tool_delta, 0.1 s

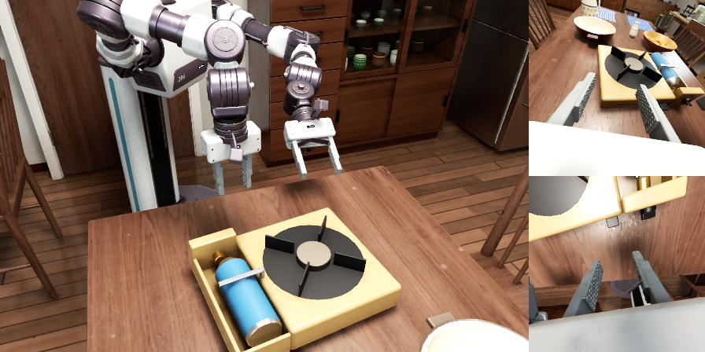R -63 556 743, 1 100 -1, -91 0 -43, 50. L 126 550 793, 18 34 -92, -98 0 -19, 68. Camera 697, 0 58 82, 100 0 0

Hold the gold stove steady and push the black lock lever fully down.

R497500496500498500540 L503500496499500500536
